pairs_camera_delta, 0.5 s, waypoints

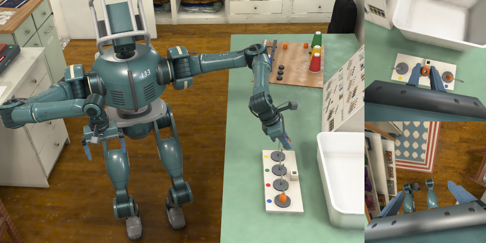R -267 110 1412, 7 77 63, -97 20 -14, 110. L 377 77 1431, 55 67 49, -12 65 -75, 24. Base. Camera 1168, -7 -77 -63

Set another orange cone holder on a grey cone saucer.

R: position x=+0 y=+0 z=+0 | L: position x=-14 y=+50 z=-33 rotation rx=-0.3 ry=+0.0 rz=-0.8 grip=-23
